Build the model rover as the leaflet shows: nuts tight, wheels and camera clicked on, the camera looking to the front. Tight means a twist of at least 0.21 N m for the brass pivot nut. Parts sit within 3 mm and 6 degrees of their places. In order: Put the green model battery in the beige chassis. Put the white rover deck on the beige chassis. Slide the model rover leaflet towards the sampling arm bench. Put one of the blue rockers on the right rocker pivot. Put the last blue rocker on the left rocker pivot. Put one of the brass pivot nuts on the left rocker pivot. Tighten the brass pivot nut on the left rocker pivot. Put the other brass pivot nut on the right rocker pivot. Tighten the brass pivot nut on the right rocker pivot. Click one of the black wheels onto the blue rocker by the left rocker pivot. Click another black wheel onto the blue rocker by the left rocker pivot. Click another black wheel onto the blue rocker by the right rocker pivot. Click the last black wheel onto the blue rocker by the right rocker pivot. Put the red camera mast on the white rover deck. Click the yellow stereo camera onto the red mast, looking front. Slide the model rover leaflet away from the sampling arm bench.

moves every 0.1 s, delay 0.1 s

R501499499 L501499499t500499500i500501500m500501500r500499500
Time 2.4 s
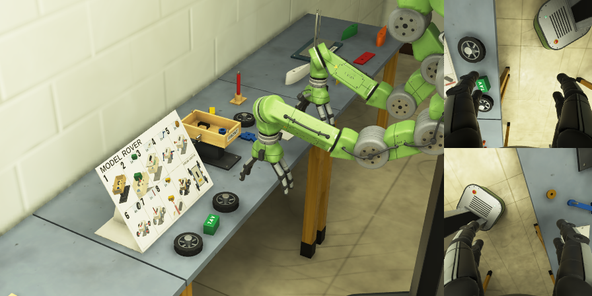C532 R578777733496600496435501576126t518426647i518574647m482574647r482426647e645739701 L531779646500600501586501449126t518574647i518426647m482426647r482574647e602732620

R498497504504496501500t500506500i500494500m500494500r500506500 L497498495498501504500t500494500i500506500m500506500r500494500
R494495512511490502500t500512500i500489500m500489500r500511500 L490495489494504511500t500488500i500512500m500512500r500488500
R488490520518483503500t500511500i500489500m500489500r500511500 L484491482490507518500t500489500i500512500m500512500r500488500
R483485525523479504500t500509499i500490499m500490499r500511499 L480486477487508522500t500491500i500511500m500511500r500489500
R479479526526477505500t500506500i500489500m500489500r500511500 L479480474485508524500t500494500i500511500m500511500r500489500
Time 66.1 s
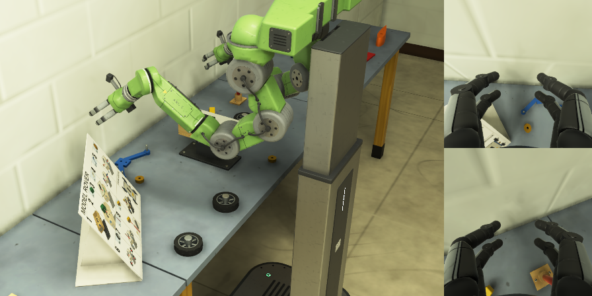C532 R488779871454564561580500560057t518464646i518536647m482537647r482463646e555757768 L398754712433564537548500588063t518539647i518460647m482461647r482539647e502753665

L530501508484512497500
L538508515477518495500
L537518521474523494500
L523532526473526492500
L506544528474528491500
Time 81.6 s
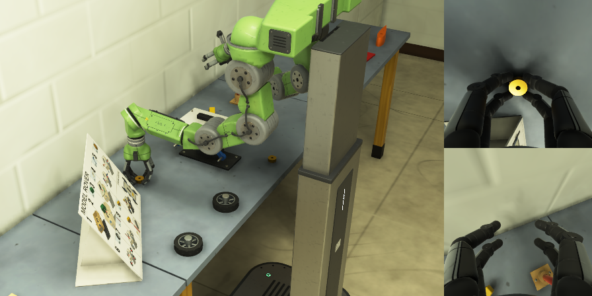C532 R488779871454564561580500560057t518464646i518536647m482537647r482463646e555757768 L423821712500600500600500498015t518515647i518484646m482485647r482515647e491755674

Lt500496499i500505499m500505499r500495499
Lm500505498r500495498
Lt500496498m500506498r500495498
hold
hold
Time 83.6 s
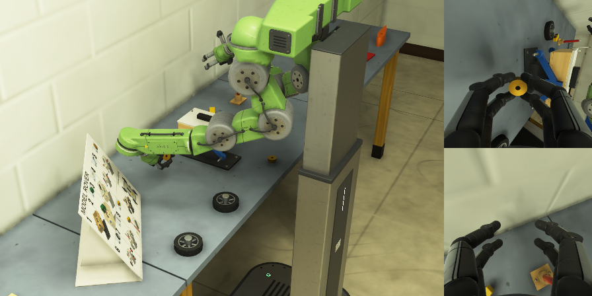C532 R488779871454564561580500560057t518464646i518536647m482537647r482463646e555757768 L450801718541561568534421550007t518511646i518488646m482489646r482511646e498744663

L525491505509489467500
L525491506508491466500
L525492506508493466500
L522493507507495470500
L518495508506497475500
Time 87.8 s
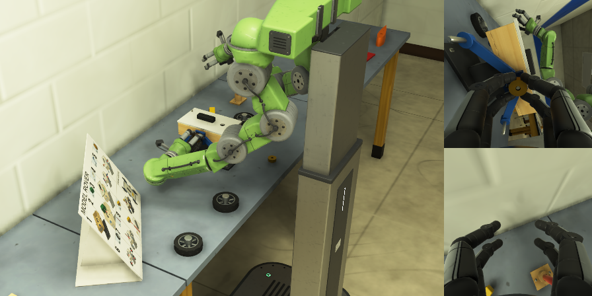C532 R488779871454564561580500560057t518464646i518536647m482537647r482463646e555756767 L474793735551500586535408480006t518511646i518489645m482489645r482511645e507756662

L501500500530500549500
L501500500529500549500
L501499500529500550500i501507497m501503499r501494498
L501499499529500549500i501507497m501500500r501495498
L501499499530501549500i501506498m501503499r501495498
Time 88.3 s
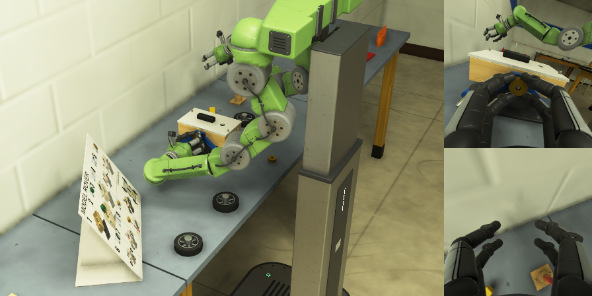C532 R488779871454564561580500560057t518464646i518536647m482537647r482463646e555756767 L474793735551501586585487450006t519511646i518489645m482491645r482511645e510761662

L501499499530501549500i501506498m501504499r501495499
L500499499529500550500i501506498m501504499r501495499
L500499499529499549500i501506497m501505498r501492497
L500499500530500549500i501506497m501506497r501489496
L500499500530500549500i501506498m501507498r501486495
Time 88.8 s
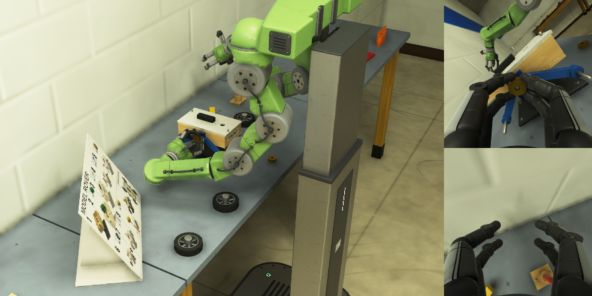C532 R488779871454564561580500560057t518464646i518536647m482537647r482463646e555756767 L474793734551501586547583471006t518510646i518488645m482488646r482519648e512766661

L500499499530500550500i501506498m501505498r500491497
L500499498530500550500i501506498m501505499r500496499
L500499498529500549500i501506498m501505498
L500500498529500549500i501505498m501504498
L500500498529500549500i501505498m501504498
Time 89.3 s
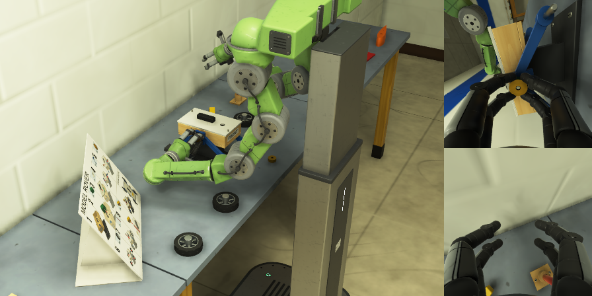C532 R488779871454564561580500560057t518464646i518536647m482537647r482463646e555756767 L474793734551500586471594517006t518511646i518489645m482490646r482512646e513769661

L500500498529500549500i501505498m501504498
L500500498530500549500i501506498m501505498r500495498
L500499498530500549500t500498499i500505498r500493497
L500499498528500548500
L500499498520500533500
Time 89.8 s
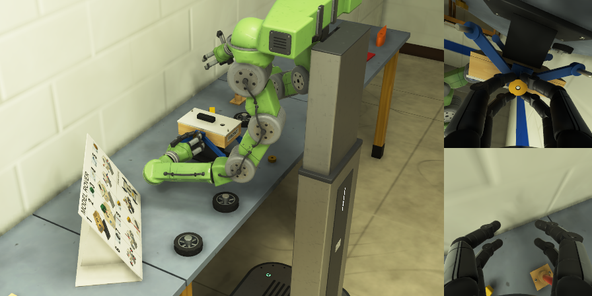C532 R488779871454564561580500560057t518464646i518536647m482537647r482463646e555756767 L474793734551500586416519551005t519510645i518490645m482490646r482512646e513772661

L500499498509500515500
hold
hold
L500500498499500498500i500504498m500504498r500495498
L500500498499500497500t500499499i500502499m500502499r500498499e498496500
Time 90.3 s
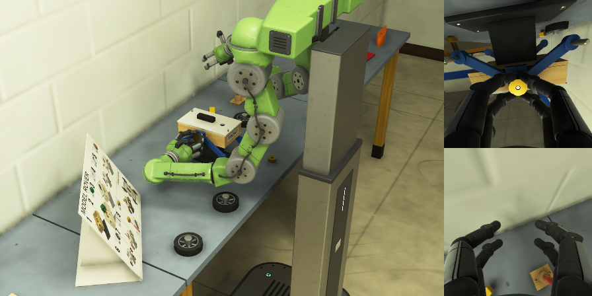C532 R488779871454564561580500560057t518464646i518536647m482537647r482463646e555756767 L474793734551501586415484551004t519510645i518489645m482490646r482511646e514773661

Re499503501 L500500497496500493500t500501500i500499500m500499500r500501500e498495501
L499500497492500487500t500501500m500499500
L499500496484500472500t500502500i500498500m500498500r500502500
L499499496475500458500t500502500i500497500m500498500r500503500
L499499496471500451500t500504500i500496500m500497500r500504500
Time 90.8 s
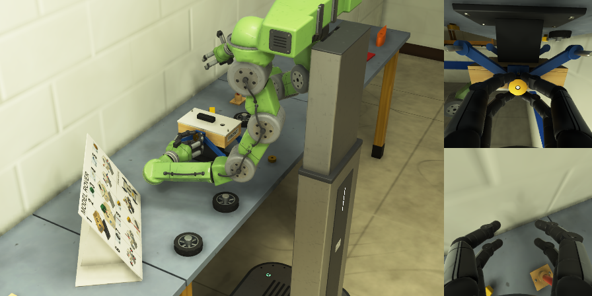C532 R488779871453564561580500560057t518464646i518536647m482537647r482463646e555757768 L474793734551500586415508551008t519512645i518488645m482488646r482513646e513771661

L500500497470500450500i500496500r500504500
L500500499470500449500r500502500
L501499500470500450500i500499500m500498500
L501499499470500450500t499501500m500498500
L501500499470500450500t499502501i500499501m500498500r500501500
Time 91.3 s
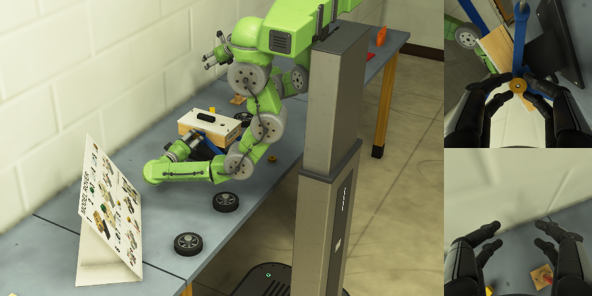C532 R488779871454564561580500560057t518464646i518536647m482537647r482463646e555757768 L474793733551500586463590522016t519516645i518483645m482485646r482517646e512769661

L500500499470500450500m500498500
L501500499471500450500t500502501i500498501
L500499499471500450500
L500499499470500450500
L501500499470500451500
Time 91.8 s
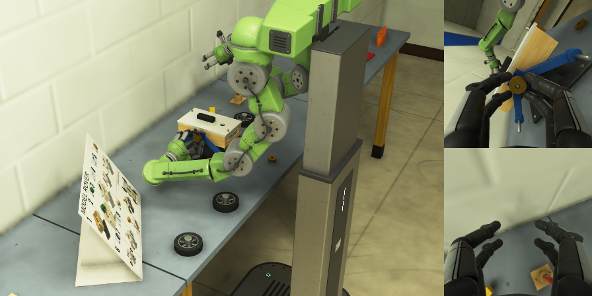C532 R488779871454564561580500560057t518464646i518536647m482537647r482463646e555757768 L473793733551500586556576466020t519518646i518482646m482482646r482518646e511765661

L501500499470499450500
L501499499471499450500
L500499499471500450500
L500499499471500450500
L500500499470500450500
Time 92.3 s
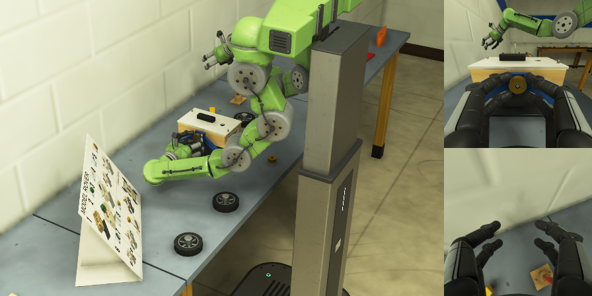C532 R488779871454564561580500560057t518464646i518536647m482537647r482463646e555757768 L474793733551500586586492449021t519518646i518482647m482482646r482518646e510762662

L501500499470500450500
L501499499470500450500
L501499499471500451500
L500499499470500450500
L500500499470500450500
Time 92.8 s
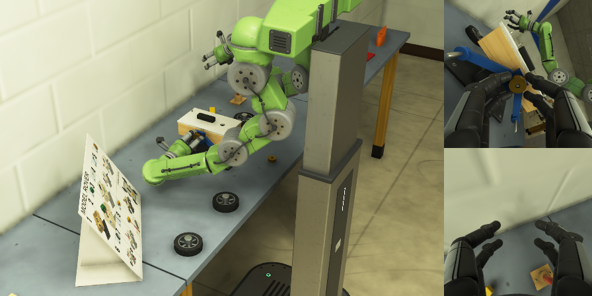C532 R488779871454564561580500560057t518464646i518536647m482537647r482463646e555757768 L474793733551500586537410478021t519518646i518482647m482482646r482518646e507757662

L501500500470500450500
L502499501470499450500
L502499501472500454500
L501500500483500471500
L500499499493500489500
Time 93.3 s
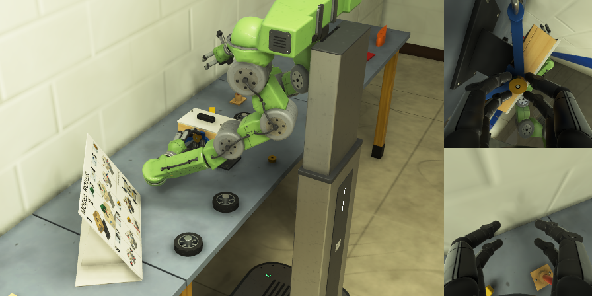C532 R488779871454564561580500560057t518464646i518536647m482537647r482463646e555757768 L474793734552500586448421532021t519518646i518482647m482482646r482518646e504750663

hold
L501500499
Lt500498500i500503500m500502500r500498500
L501499500501500501500t500495500i500505500m500504500r500496500
L500499499502500503500
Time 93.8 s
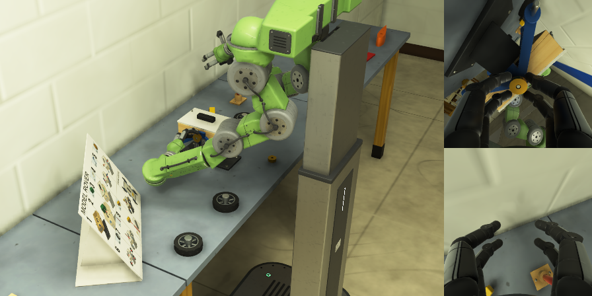C532 R488779871454564561580500560057t518464646i518536647m482537647r482463646e555757768 L474793734551501586444424534020t519518646i518482647m482482646r482518646e504750663

L500499499505500508500t500495500i500505500m500504500r500496500
L500500499509500515500i500504500m500504500r500496500
L501500499517500528500t500498499i500504498m500503499r500497499
L501499499524500540500t500495497i500508496m500507497r500493497
L501499499527500546500t500494497i500509495m500508496r500492496
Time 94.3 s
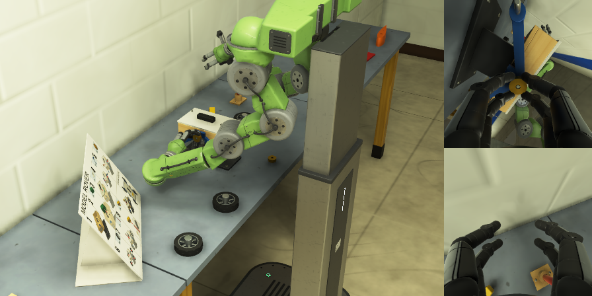C532 R488779871454564561580500560057t518464646i518536647m482537647r482463646e555757768 L474793734551500586464410522009t519512647i518487647m482487646r482513646e505752663

L501499499528500547500i500510496m500509496r500491496
L500500499528500546500t499494498i500511496r500491497
L500500498528500546500m500510496r500490496
L500499498528500546500
L500499498528500547500
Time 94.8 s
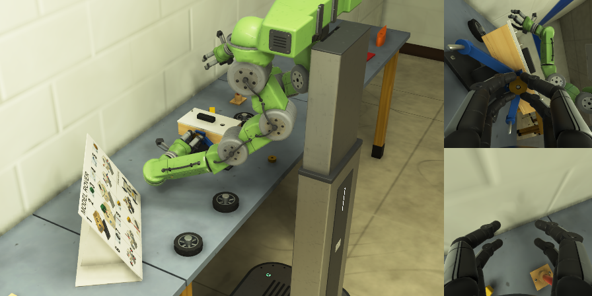C532 R488779871454564561580500560057t518464646i518536647m482537647r482463646e555757768 L474793734551500586550419470005t519510645i518489646m482489645r482511645e508758662

L500499498527501547500
L500499498528500547500t500494497
L500500498528500546500
L500500498528500547500
L500499498527500547500
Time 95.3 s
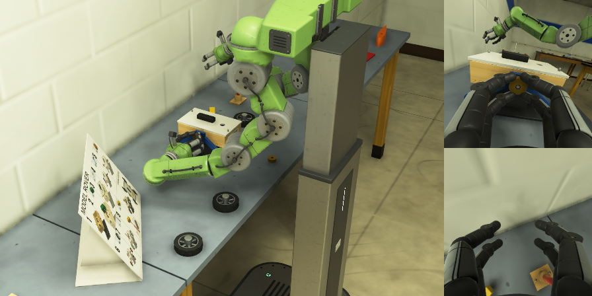C532 R488779871454564561580500560057t518464646i518536647m482537647r482463646e555757768 L474793734551500586586493449005t519510645i518489646m482490645r482511645e510762662

L500499498527501546500
L500500498528501546500
L500500498528500546500
L500500498528500547500
L500500498527500547500
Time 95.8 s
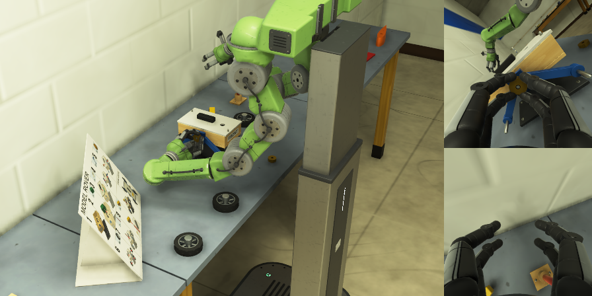C532 R488779871454564561580500560057t518464646i518536647m482537647r482463646e555757768 L474793734551500586553578468004t519510645i518489646m482490645r482511645e511766661

L500500498527500547500
L500500498528500546500
L500500498528500546500
L500500498527500546500
L500500498527500547500
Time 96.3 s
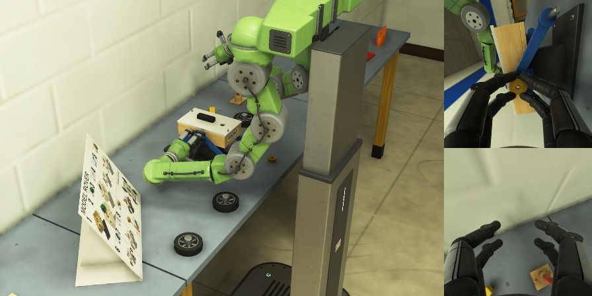C532 R488779871454564561580500560057t518464646i518536647m482537647r482463646e555757768 L474793734551500586475595515004t519509645i518489646m482490645r482511645e513769661

L500500498528500547500
L500500498528500547500
L500500498528500547500
L500500498527500547500
L500500498526500543500
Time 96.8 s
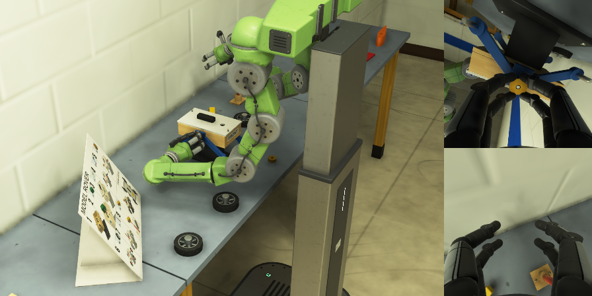C532 R488779871454564561580500560057t518464646i518536647m482537647r482463646e555757768 L474793734551500586418528549004t519510645i518490646m482490645r482511645e513772661

L500500498517500528500
hold
hold
L500499498500500500500
Lt499495498m500508497
L499500498499500499500t499498499i500506497m500504498r500495498
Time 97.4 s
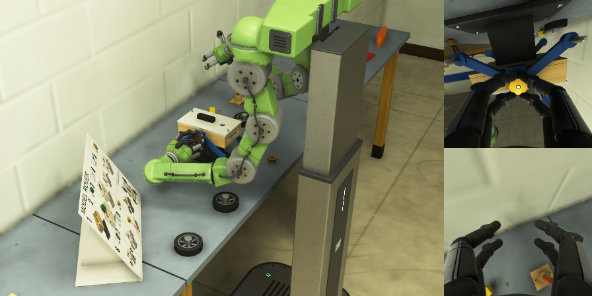C532 R488779871454564561580500560057t518464646i518536647m482537647r482463646e555757768 L474793734551500586416480550004t519510645i518490646m482490645r482511645e514773661

L499500498498500497500t499504500i500498499m500497500r500502500
L500499498496500493500t499508501i500493501m500493501r500507501
L499499497493500487500t499508501i500492501m500492501r500507501
L499500497484500472500t500507502i500492502m500493502r500507502
L499500497475500458500t500503501i500496501m500497501r500503501
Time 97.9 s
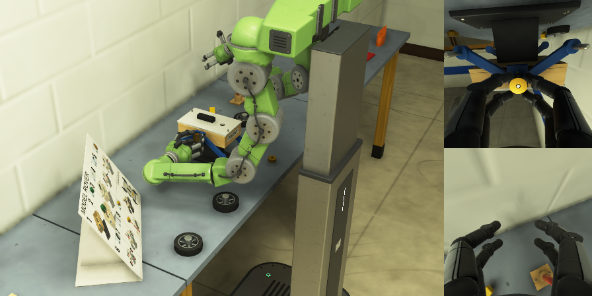C532 R488779871454564561580500560057t518464646i518536647m482537647r482463646e555757768 L474793733551500586414496551018t518518646i518483646m482483646r482517646e513772661

Re500501500 L500500498471500451500i500499500e497492501
L501500499470500450500t500499500
L501500500470500450500
L501499499470500450500
L500499499470500450500
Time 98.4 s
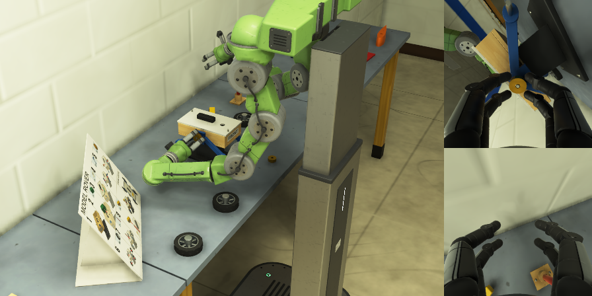C532 R488779871454564561580500560057t518464646i518536647m482537647r482463646e555757768 L473793733551500586452583528022t518519647i518481646m482481647r482519647e512770661

L500500499470500449500
L500499500470500450500
L501499499470500450500
L501500499470500450500
L501500499471499450500
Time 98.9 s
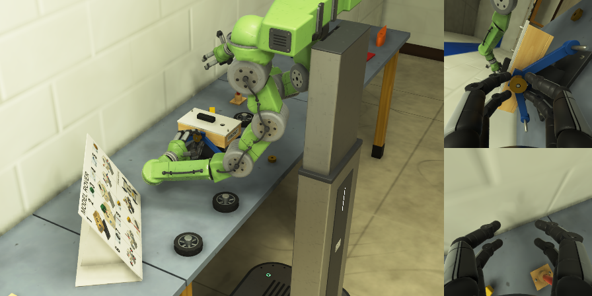C532 R488779871454564561580500560057t518464646i518536647m482537647r482463646e555757768 L473793733552501586539589476021t518519647i518481646m482481647r482519647e511767661

L501500499470499449500
L501499499470500449500
L501499499470500450500
L501500500471500450500
L500500499471500450500
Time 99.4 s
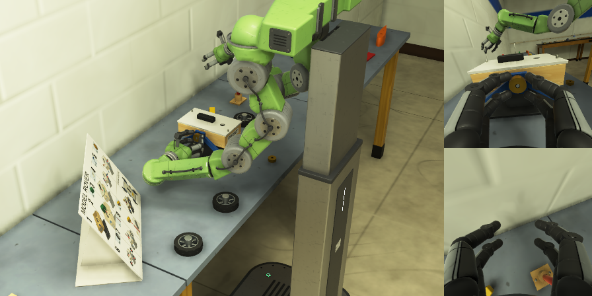C532 R488779871454564561580500560057t518464646i518536647m482537647r482463646e555757768 L474793733551501586586504449021t518519647i518481646m482481647r482519647e510763661

L501499499470500450500
L501499499470500450500
L501500499470500450500
L500500499470500450500
L500499499470499450500
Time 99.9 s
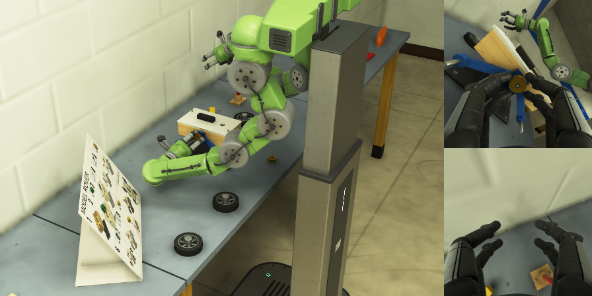C532 R488779871454564561580500560057t518464646i518536647m482537647r482463646e555757768 L474793733552500586546415473021t518519647i518481646m482481647r482519647e508759662

L501499500470499450500
L501499500470500449500
L502500501470500450500
L501499501472500454500
L501499500482500470500
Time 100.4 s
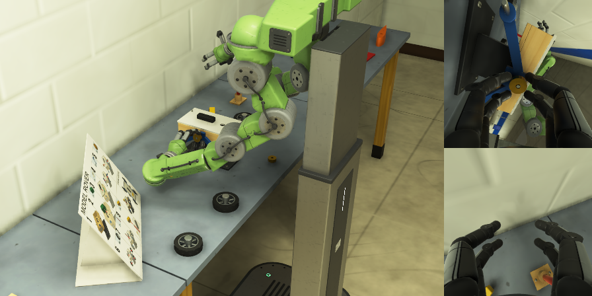C532 R488779871454564561580500560057t518464646i518536647m482537647r482463646e555757768 L474793734551500586460412525021t518519647i518481646m482481647r482519647e506753663

hold
L501500499
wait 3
L500499499501500501500t500494500i500505500m500505500r500494500
L500499499502500503500
L501500500505500508500t500494500m500505500r500494500
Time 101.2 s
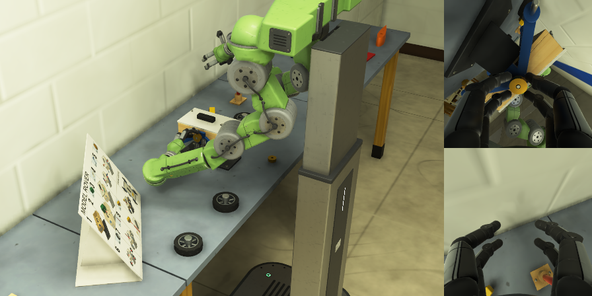C532 R488779871454564561580500560057t518464646i518536647m482537647r482463646e555757768 L474793734551500586445423533020t518517647i518482646m482482647r482518647e505752663

L501500500509500515500i500505500m500505500r500496500
L501499499516500528500t500496498i500504498m500504498r500495497
Re500501500 L501499499523500539500t500494497i500508496m500508496r500490495e501502500
L501499499527500545500i500508496m500508496r500490495
L500500498528500547500t500495498i500509497m500508497r500491497
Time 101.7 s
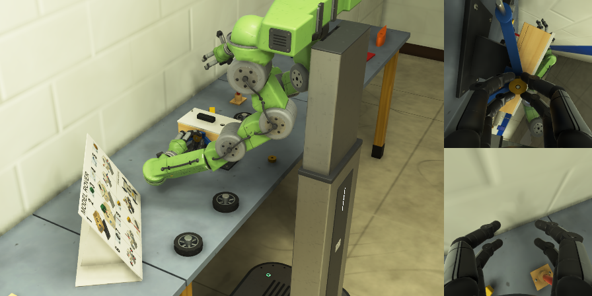C532 R488779871454564561580500560057t518464646i518536647m482537647r482463646e555757768 L474793734551501586479403513007t519511646i518488646m482488646r482511646e506753663

L500500498528500547500t500494497i500509496m500509496r500490496
L500499498528500546500i500510496
L500499498528501546500t499494497i500509496
L500499498528501547500
L500499498528500547500
